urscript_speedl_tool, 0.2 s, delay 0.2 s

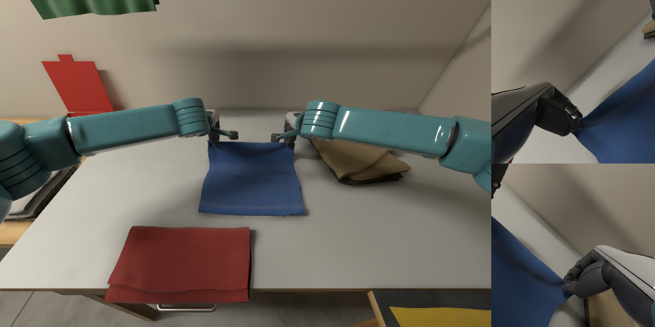R 134 381 483, 0 97 24, 0 -24 97, 0, tips 16 37 125, 22 52 126, 8 52 126. L -96 381 491, 0 97 23, 0 23 -97, 0, tips 15 -36 125, 21 -52 126, 2 -49 125. Base. Head 0 45. Camera 1300, 0 71 71, 100 0 0

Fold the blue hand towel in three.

speedl(in_tool([0.000, -0.081, -0.069, -0.28, 0.01, 0.00]), a=5) # right
rq_move(255) # right
set_thumb([0.000, 0.000, 0.000]) # right
set_index([0.000, 0.000, 0.000]) # right
set_middle([0.000, 0.000, 0.000]) # right
speedl(in_tool([-0.001, 0.075, -0.075, 0.28, 0.00, 0.00]), a=5) # left
rq_move(255) # left
set_thumb([0.000, 0.000, 0.000]) # left
set_index([0.000, 0.000, 0.000]) # left
set_middle([0.000, 0.000, 0.000]) # left
set_base([0.000, 0.000, 0.00])
set_head([0.00, 0.00])
